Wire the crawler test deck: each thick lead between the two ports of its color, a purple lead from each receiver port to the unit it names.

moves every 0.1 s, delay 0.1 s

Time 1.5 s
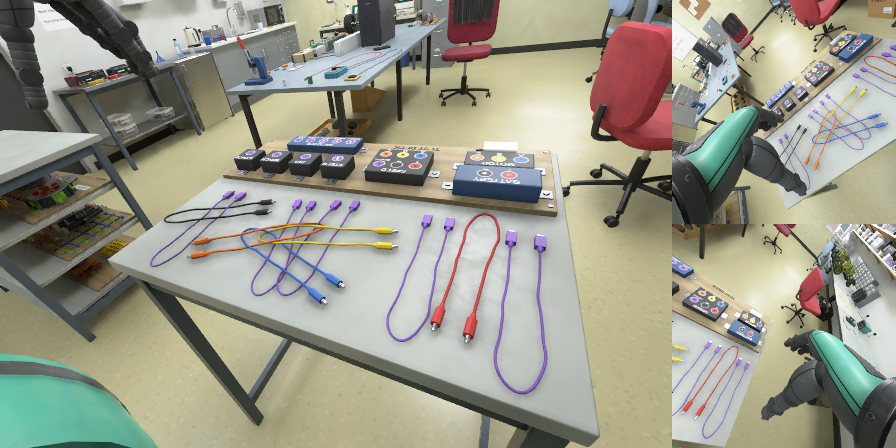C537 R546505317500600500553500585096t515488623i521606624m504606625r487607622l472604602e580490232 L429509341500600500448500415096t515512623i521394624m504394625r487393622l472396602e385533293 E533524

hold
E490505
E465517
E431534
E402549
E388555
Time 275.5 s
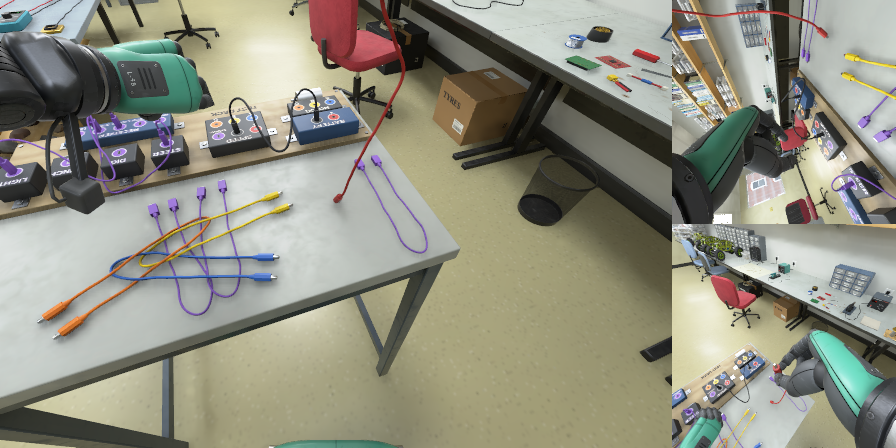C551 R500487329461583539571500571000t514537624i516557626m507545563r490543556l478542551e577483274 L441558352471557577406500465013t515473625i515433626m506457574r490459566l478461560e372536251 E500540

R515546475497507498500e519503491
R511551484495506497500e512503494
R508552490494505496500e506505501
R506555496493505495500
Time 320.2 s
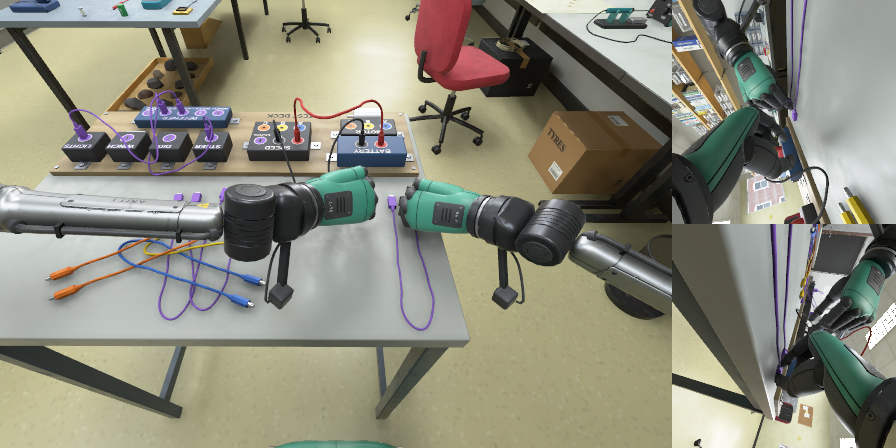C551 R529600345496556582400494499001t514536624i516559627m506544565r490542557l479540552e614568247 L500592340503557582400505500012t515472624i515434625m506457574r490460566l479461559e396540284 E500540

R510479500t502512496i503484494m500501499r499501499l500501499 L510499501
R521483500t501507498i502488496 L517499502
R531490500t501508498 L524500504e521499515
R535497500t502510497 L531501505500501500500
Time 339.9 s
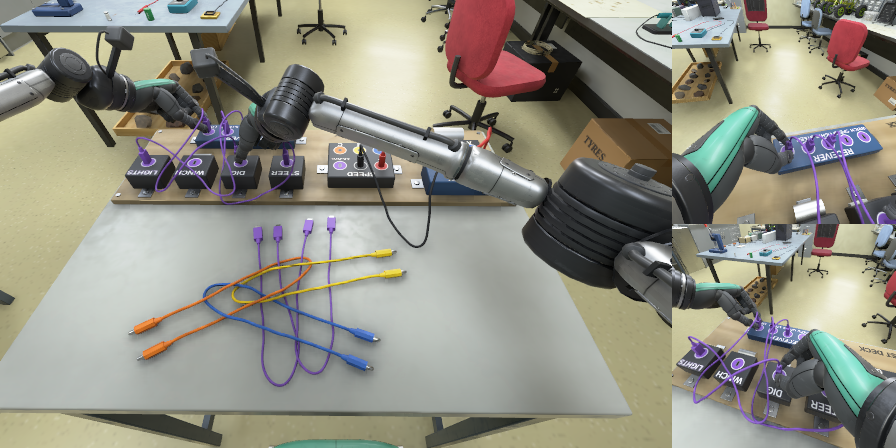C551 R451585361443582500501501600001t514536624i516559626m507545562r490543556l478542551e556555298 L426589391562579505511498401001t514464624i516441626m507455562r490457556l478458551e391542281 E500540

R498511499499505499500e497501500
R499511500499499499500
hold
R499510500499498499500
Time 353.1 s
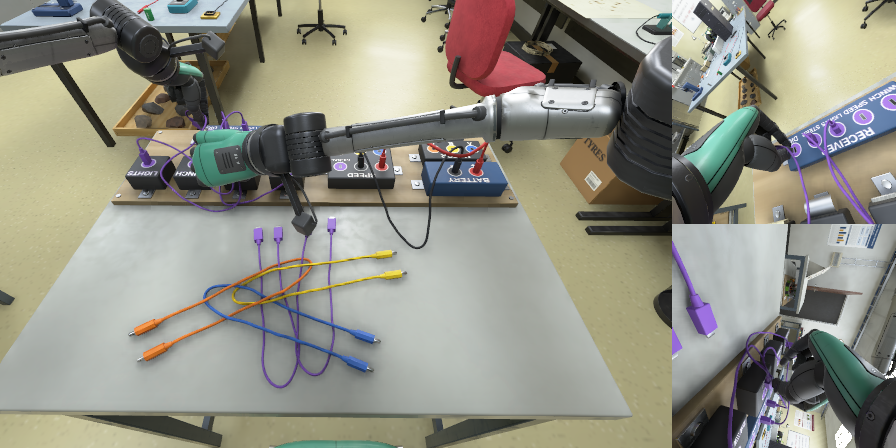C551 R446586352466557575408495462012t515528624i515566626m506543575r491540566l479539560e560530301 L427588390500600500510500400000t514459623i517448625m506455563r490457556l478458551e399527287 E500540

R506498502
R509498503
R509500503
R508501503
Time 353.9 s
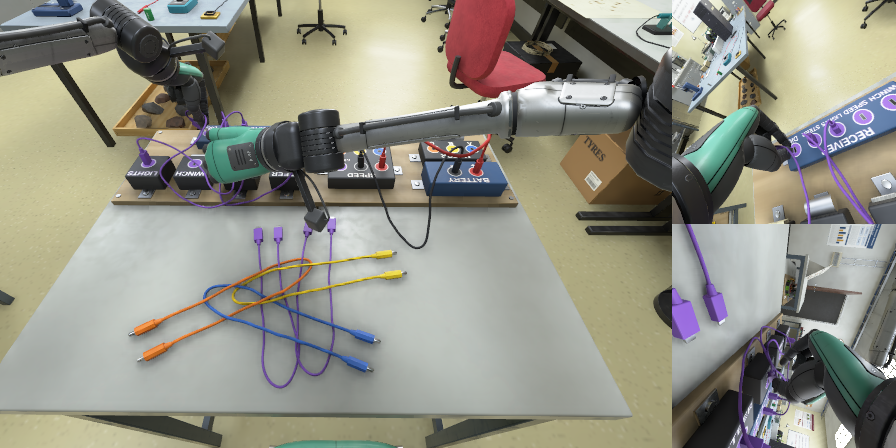C551 R450586353466557575408495462012t515528624i515566626m506543575r491540566l479539560e563528300 L427588390500600500510500400000t514459623i517448625m506455563r490457556l478458551e399527287 E500540

hold
R503498501
R506498502
R509498503
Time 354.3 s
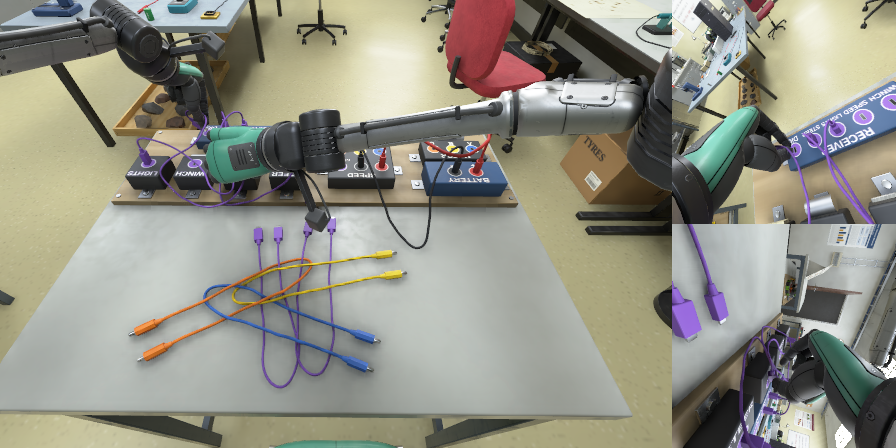C551 R451586354466557575408495462012t515528624i515566626m506543575r491540566l479539560e563528300 L427588390500600500510500400000t514459623i517448625m506455563r490457556l478458551e399527287 E500540

R510500503
R509501502
R507503501
R504504501
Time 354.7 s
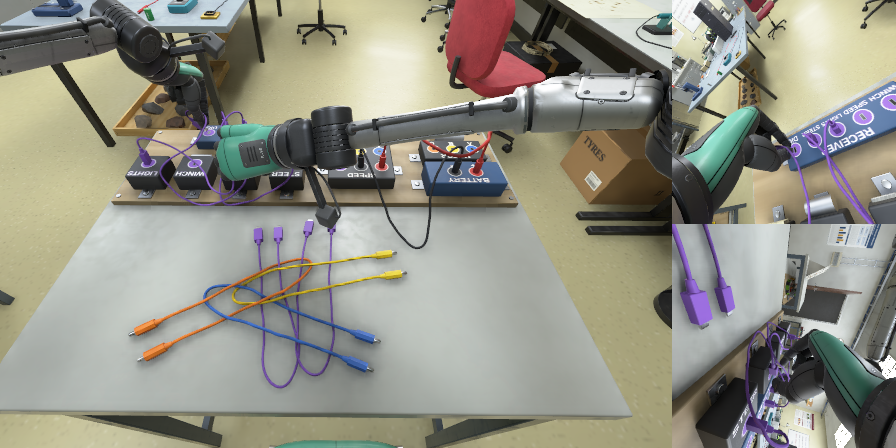C551 R454586355466557575408495462012t515528624i515566626m506543575r491540566l479539560e566527300 L427588390500600500510500400000t514459623i517448625m506455563r490457556l478458551e399527287 E500540

R503504501
R503503501
R504500501
R505499501
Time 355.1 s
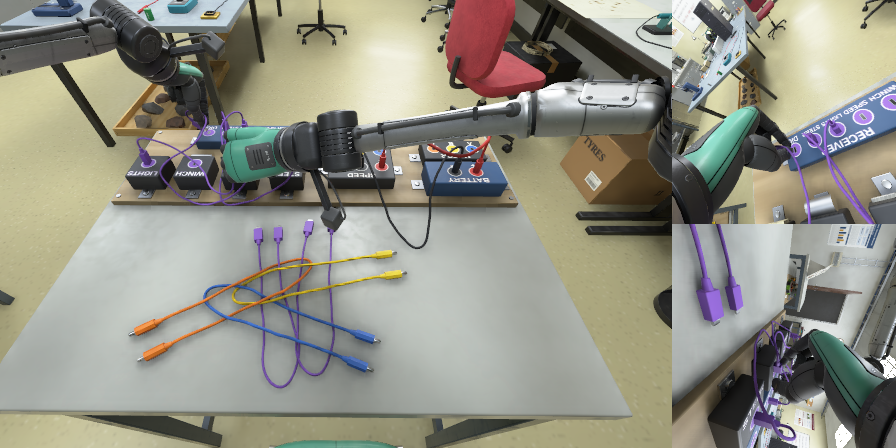C551 R456587355466557575408495462012t515528624i515566626m506543575r491540566l479539560e567528299 L427588390500600500510500400000t514459623i517448625m506455563r490457556l478458551e399527287 E500540

R506497502
R506498502
R505497501
R504498501
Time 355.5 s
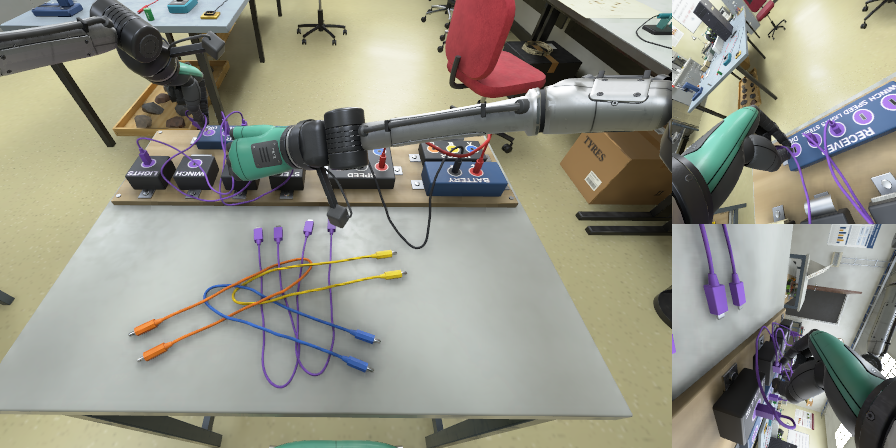C551 R458587356466557575408495462012t515528624i515566626m506543575r491540566l479539560e568527299 L427588390500600500510500400000t514459623i517448625m506455563r490457556l478458551e399527287 E500540

R503498501
hold
hold
hold
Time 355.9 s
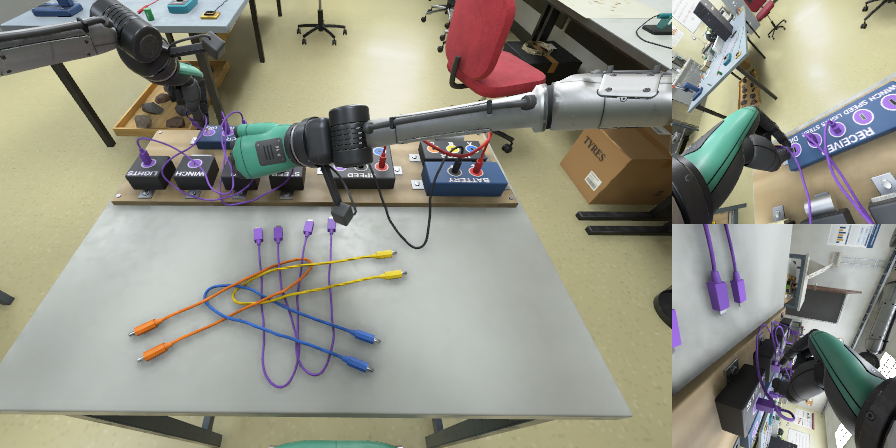C551 R459586357466557575408495462012t515528624i515566626m506543575r491540566l479539560e569526299 L427588390500600500510500400000t514459623i517448625m506455563r490457556l478458551e399527287 E500540

R497501499t500503501i500495500
R495502498
R494503498t500504500i500495500
R496504499t500505500i501494500
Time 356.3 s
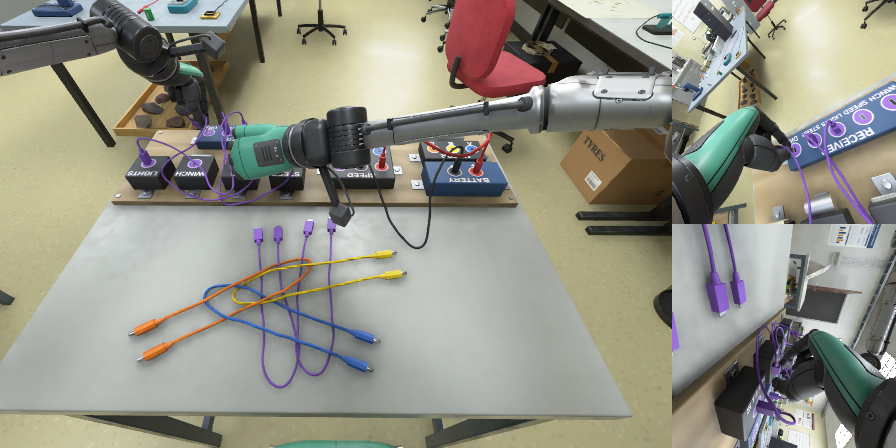C551 R458587356466557575408495462008t515530625i515563626m506543575r491540566l479539560e568527299 L427588390500600500510500400000t514459623i517448625m506455563r490457556l478458551e399527287 E500540

R498504500t500505500i501494500
R500503500t500505500i501494500
Rt500505500i501494500
Rt500503499i500496499
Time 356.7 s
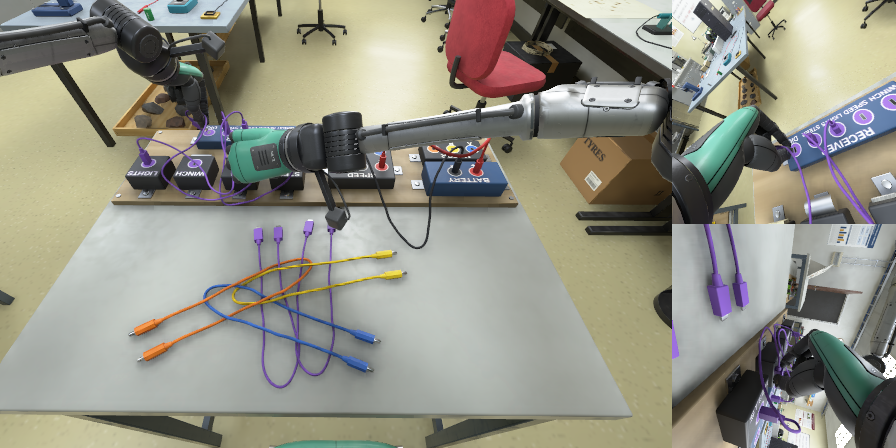C551 R457588356466557575408495462001t515534625i516557626m506543575r491540566l479539560e568528299 L427588390500600500510500400000t514459623i517448625m506455563r490457556l478458551e399527287 E500540

Rt501509497i501490496m500500498r499501499l500500498
Rt502515494i503485493m500500497r500500497
Rt502518493i503483492m500500497l501500497
Rt502518494i503483493m500500497r500500497
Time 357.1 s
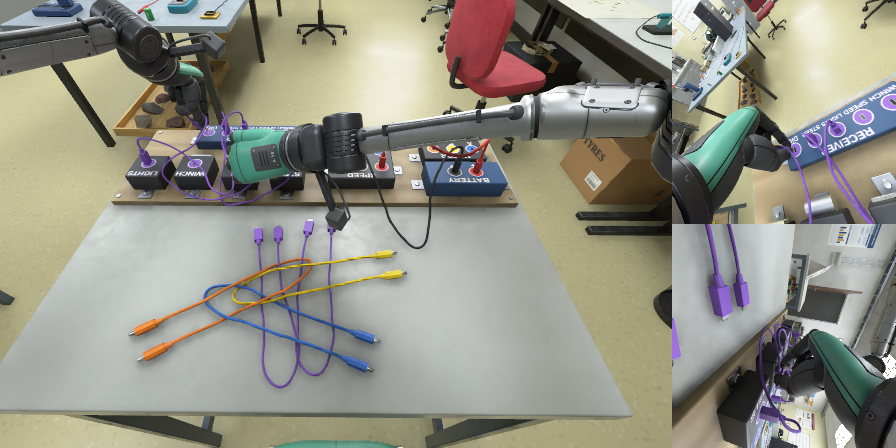C551 R457588356466557575408495462000t515536624i516555626m506543573r490540564l478539558e568529299 L427588390500600500510500400000t514459623i517448625m506455563r490457556l478458551e399527287 E500540

Rm500500497r500500497l501501497
Rm500500497r500500497
Ri502482493m500500497r500500497l500500498
Rm500500497r500500497l500500498
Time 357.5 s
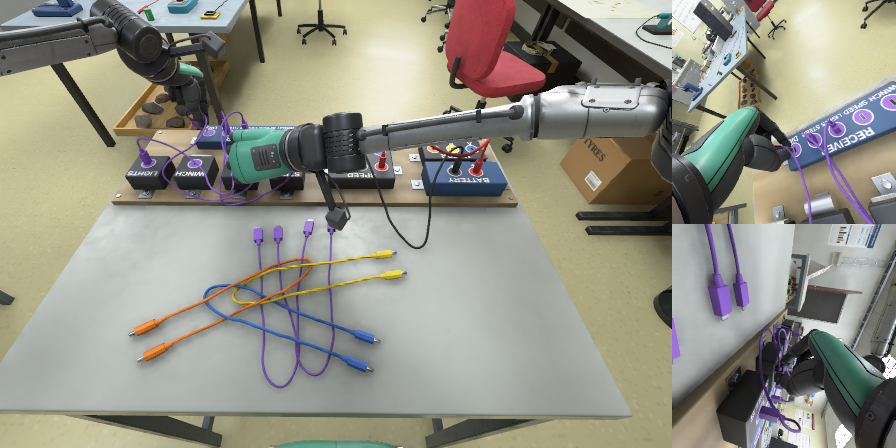C551 R457588356466557575408495462000t515537624i518555626m507543569r490540561l479540555e568529299 L427588390500600500510500400000t514459623i517448625m506455563r490457556l478458551e399527287 E500540

hold
Rt503517494m500500497r500501498l500501498 L500499500
R500494500 L499494500
R500487500 L499488500
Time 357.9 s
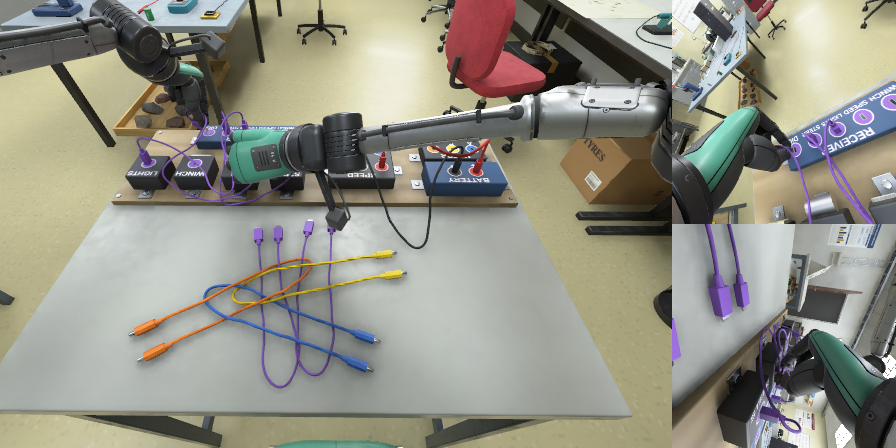C551 R457588356466557575408495462000t515537624i516555626m507544565r491540558l479540552e568529299 L427588390500600500510500400000t514459623i517448625m506455563r490457556l478458551e399527287 E500540

R499475498499500500500m500501498r499501499l500501499 L497479499
R500467497498501501500 L496472497
R500462495494505504500 L494464493e494484494
R501463492490511507500m500501499r500502499 L493461488
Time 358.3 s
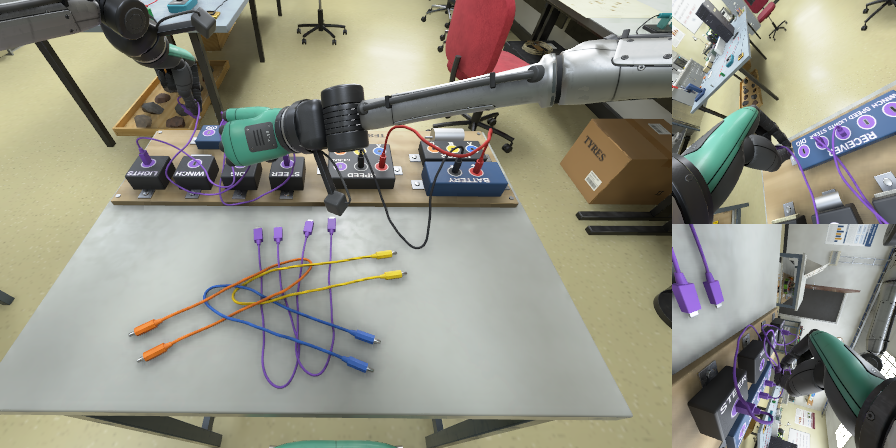C551 R457578356466558574407493463000t515537624i516555626m507545563r490541557l478541551e567520298 L426579390500600500510500400000t514459623i517448625m506455563r490457556l478458551e399525286 E500540

R502468491486514509500 L493460481500497500500
R503474491485515510500 L493463475500494499500
R502479491485515511500 L492467470501490499500
R502483491486516511500 L491471466502487498500
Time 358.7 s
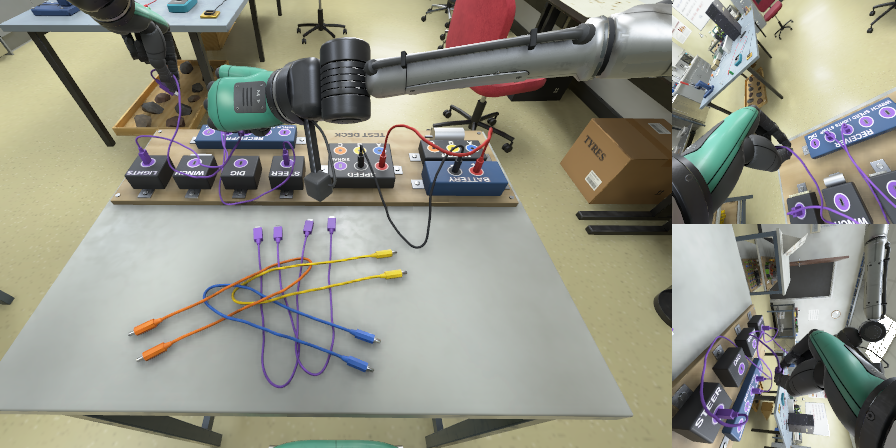C551 R458566352472568568404477484000t515537624i516555626m507545563r490543556l478542551e572517296 L423564382501600501515500401000t514459623i517448625m506455563r490457556l478458551e393518280 E500540

R502484491486516510500e509515500 L492475464502484498500e480489474
R502486490485515510500e506511500 L492478463502481497500e483490477
R502486489485515511500e505509500 L492483462502479497500e483494477
R503488488485515511500 L492488461502478497500e485498478
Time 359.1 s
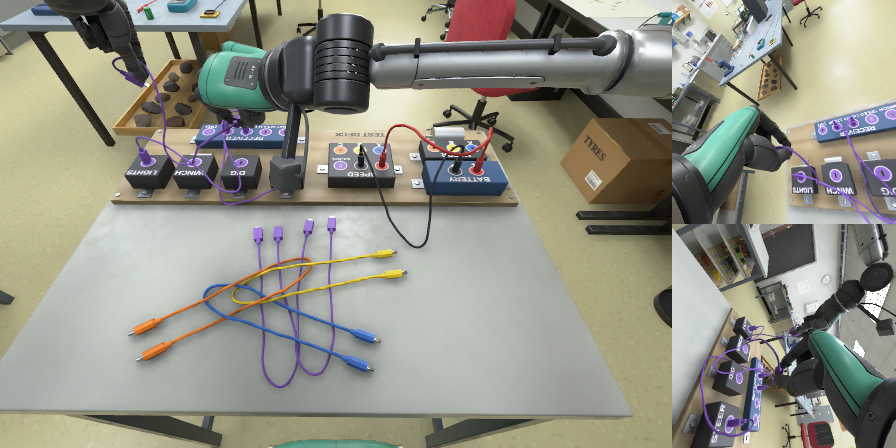C551 R459561348476577558408463511000t515537624i516555626m507545563r490543556l478542551e575523296 L420554368504600505537503407000t514459623i517448625m506455563r490457556l478458551e385514270 E500540

R502489487486515510500 L493493461502478497500
R502490486486515510500 L493496460502478497500
R502491486485516510500 L493499460502478496500
R503492485485516510500 L493500460502479496500
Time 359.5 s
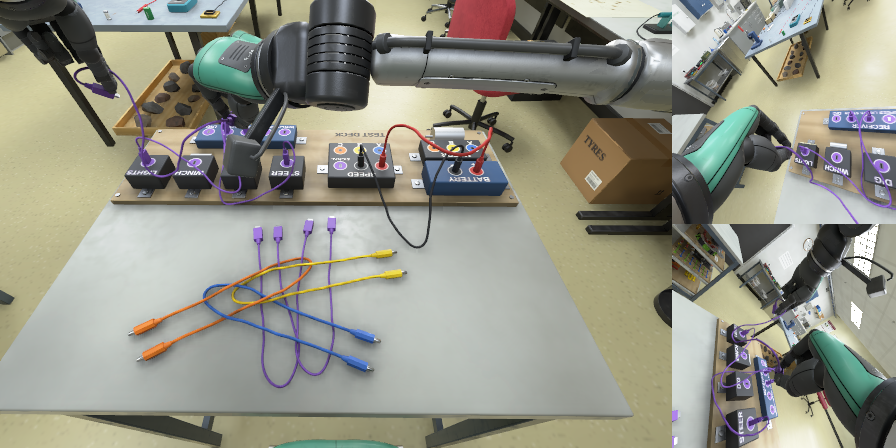C551 R460556342475585547419455538000t515537624i516555626m507545563r490543556l478542551e577527296 L417551352506599510563504422000t514459623i517448625m506455563r490457556l478458551e379515261 E500540

R502493485485515510500 L494500460502479497500
R502495484485515511500t504517494 L494500460502478497500
R502497484485515511500 L494502460502478497500e493503485
R503497484486515510500 L493504461502478497500e493503485
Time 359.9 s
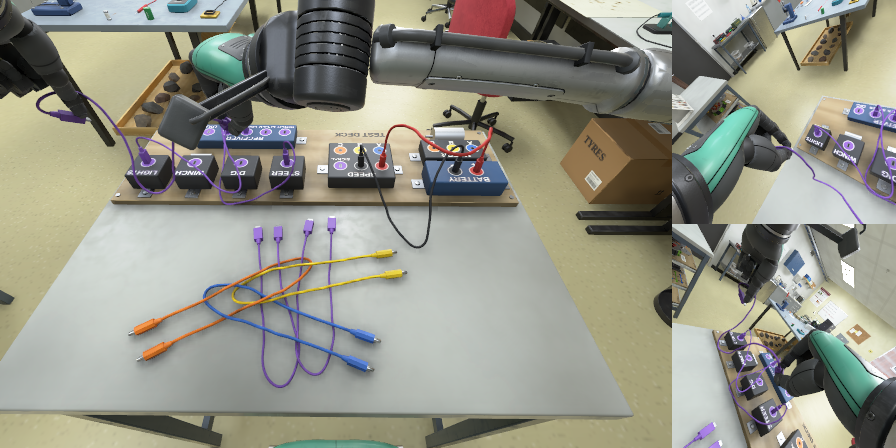C551 R461554335471590534437456563000t515537624i516555626m507545563r490543556l478542551e577530297 L415551337507599516583503444000t514459623i517448625m506455563r490457556l478458551e375518254 E500540

R503498484486515510500 L493510462502478497500
R502499483485515510500 L494516465502478497500
R502501483484515510500e495504502 L494525471501479497500
R502500484485515510500e495503502 L495531478501479497500
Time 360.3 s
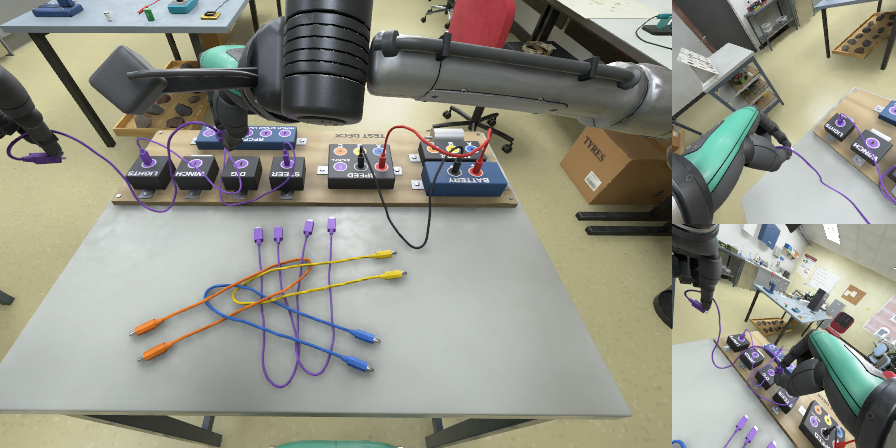C551 R462554329464591522458463583000t515537624i516555626m507545563r490543556l478542551e576533297 L413556323506598521596501471000t514459623i517448625m506455563r490457556l478458551e372520249 E500540

R502500484485515510500e495504502 L495539485502479496500
R502500484485515510500 L496542491502480497500
R502501482485515510500 L496543500502484497500
R502504481485515510500 L497542509501487498500
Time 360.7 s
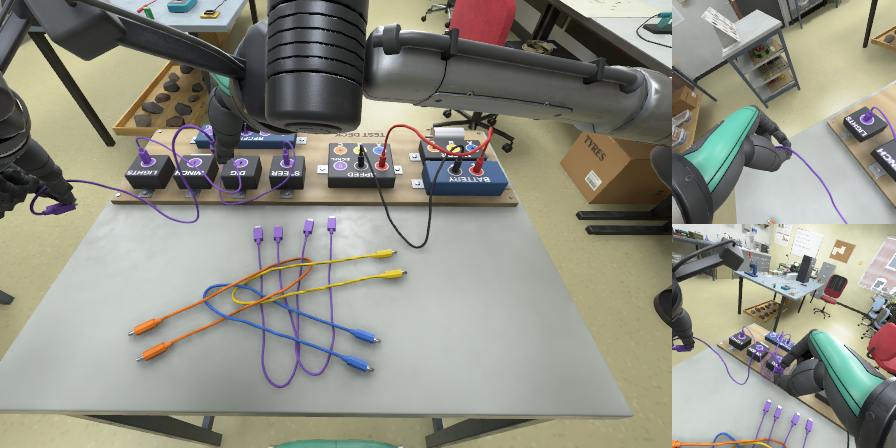C551 R462554322455589512481478596000t515537624i516555626m507545563r490543556l478542551e574534298 L411571317503597525600497498000t514459623i517448625m506455563r490457556l478458551e372524248 E500540

R501511480485515510500 L497540516501491499500e506501518
R501520480486515510500 L498535521500495499500e508497520
R499527486489511507500 L498529521e509498518
R497530495494506504500 L499523518e507502515
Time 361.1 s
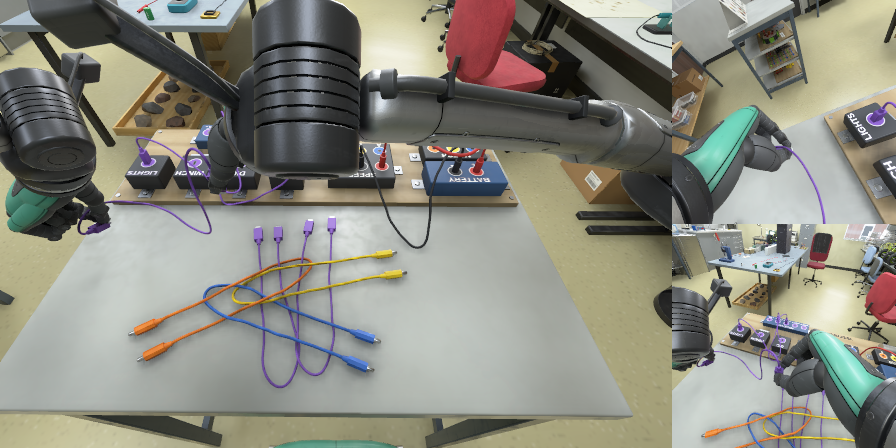C551 R463559313445583505504496600000t515537624i516555626m507545563r490543556l478542551e571540298 L409586324502597526599495509000t514459623i517448625m506455563r490457556l478458551e374525255 E500540

R496526501 L499516513501500500500
R497520502499501500500e500508499 L499511509
R498510502 L499505505
R500503501500500500500 L500502501500500500500
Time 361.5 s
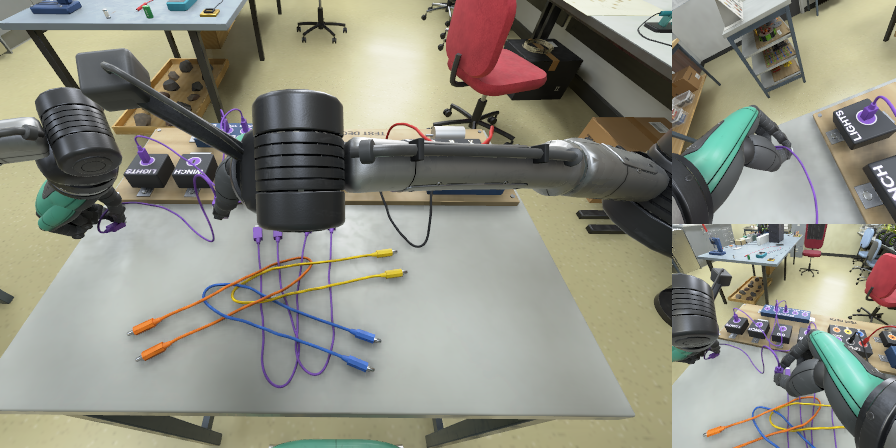C551 R461568313444583504507500600000t515537624i516555626m507545563r490543556l478542551e571545298 L409592328502596527599495509000t514459623i517448625m506455563r490457556l478458551e376525259 E500540

hold
hold
hold
L504500500
L509501500
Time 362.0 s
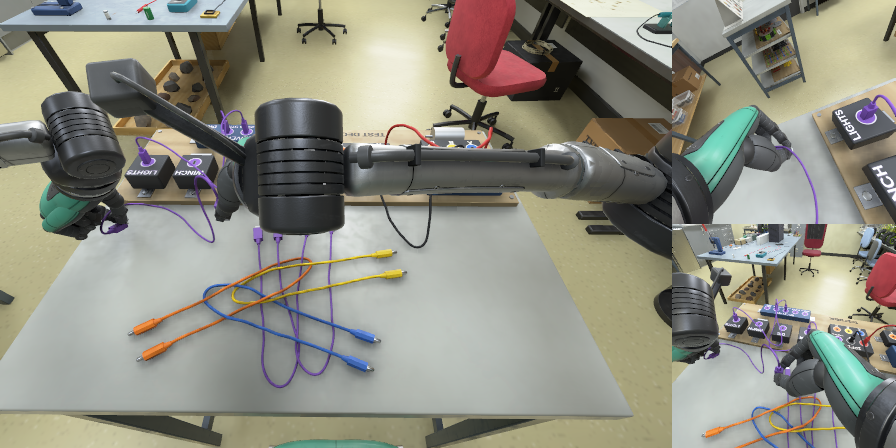C551 R461569314444583504507500600000t515537624i516555626m507545563r490543556l478542551e571546298 L409593329502596526599495510000t514459623i517448625m506455563r490457556l478458551e376525260 E500540

L513504500
L512506500
L508508500
L504508500
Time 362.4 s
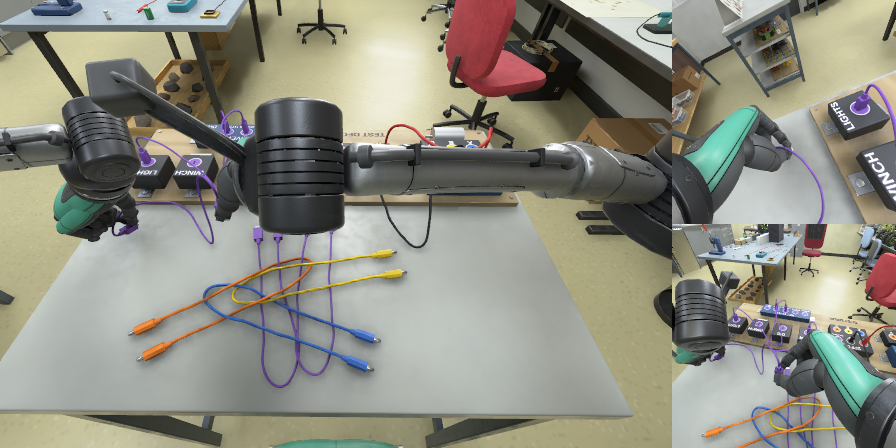C551 R461569314444583504507500600000t515537624i516555626m507545563r490543556l478542551e571546298 L413595329502596526599495509000t514459623i517448625m506455563r490457556l478458551e378525263 E500540

L501505500
hold
hold
L500500499t503484494
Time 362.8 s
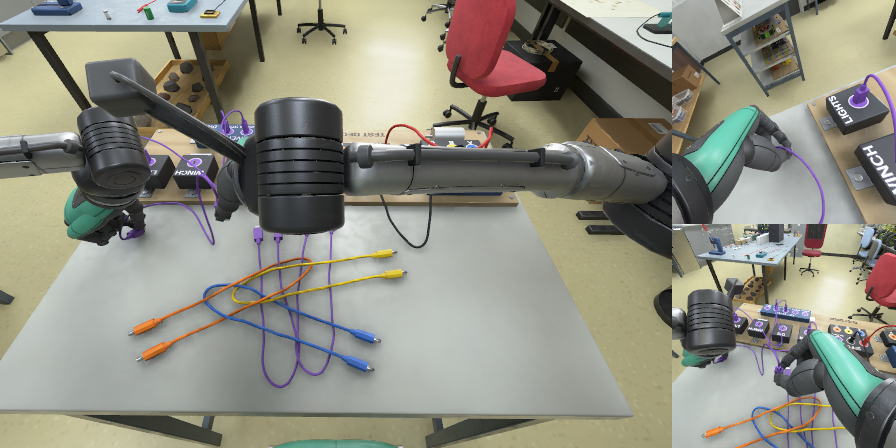C551 R461569314444583504507500600000t515537624i516555626m507545563r490543556l478542551e571546298 L414597329502596526599495510000t514459623i517448625m506455563r490457556l478458551e379526265 E500540

L500500498t503491496i502511495m500500502r500501502l500501501
Lt502504500i500497499m500503505r500501504l501502505
L500499498t501512501i498487500m500501509r501503507l501503506
L500497494t501514501i498485501r500502507l501502507
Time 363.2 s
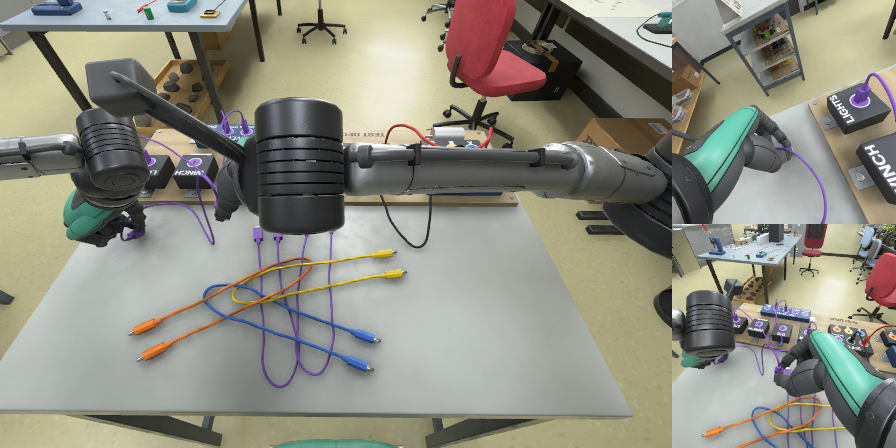C551 R461569314444583504507500600000t515537624i516555626m507545563r490543556l478542551e571546298 L414597328502596526599495510000t515461623i517447624m506457567r490458559l478460554e378526264 E500540

L500495487t500510501i499489501m500500505r500501505l500501504
L500491480m500500502
L499488476500501500500i500499500m500500502r500500502l500500501
L495483480500504500500
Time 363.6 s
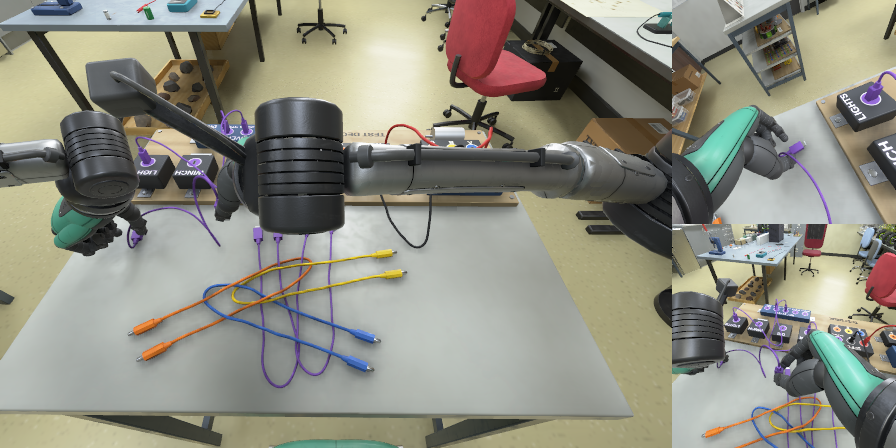C551 R461569314444583504507500600000t515537624i516555626m507545563r490543556l478542551e571546298 L414594323502596527599495509012t515473624i515434625m507457573r490460565l478461559e377526261 E500540

L491480487500508500500
L486477496500511500500
L484477502499513500500
L483476505499512500500
